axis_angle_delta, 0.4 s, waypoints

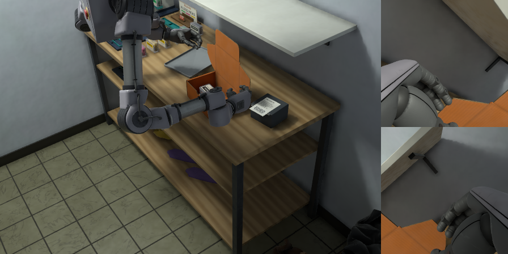R 396 -212 213, 23 94 -25, 97 -24 -1, 26, tips 15 27 124, 22 67 126, 5 67 125, -13 67 122, -32 68 110. L 400 226 206, 29 -92 -26, -95 -30 0, 26, tips 15 -26 124, 22 -67 125, 5 -67 125, -13 -68 122, -33 -68 109. Base. Camera -238 -1514 1205, 25 74 -63, 93 -36 -6

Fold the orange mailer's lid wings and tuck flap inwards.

right position: 5.7 3.5 5.4; rotation: 0.30 -0.08 0.95 13.5; gripper: 2.6; thumb: 0.0 -0.1 0.0; index: 0.0 0.0 0.0; middle: 0.0 0.0 0.0; ring: 0.0 0.0 0.0; little: 0.0 0.0 0.0
left position: 4.3 -2.2 -1.0; rotation: 0.00 0.00 1.00 3.0; gripper: 2.4; thumb: 0.0 -0.1 0.0; index: 0.0 0.2 0.0; middle: 0.0 0.2 0.0; ring: 0.0 0.2 0.0; little: 0.0 0.1 0.0
base: 0.0 0.0 0.0
